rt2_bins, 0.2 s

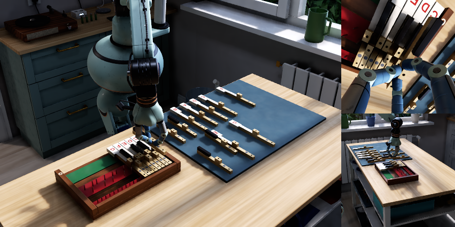R 495 -320 106, -7 8 -99, 0 100 8, 10, tips 0 -2 144, 16 6 146, -17 8 146. Base. Camera 1322 -957 837, -64 56 -52, 66 75 -1

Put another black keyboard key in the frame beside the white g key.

0 132 92 127 129 129 128 255 128 128 128 128 128 128 128 128 128 128 128 128
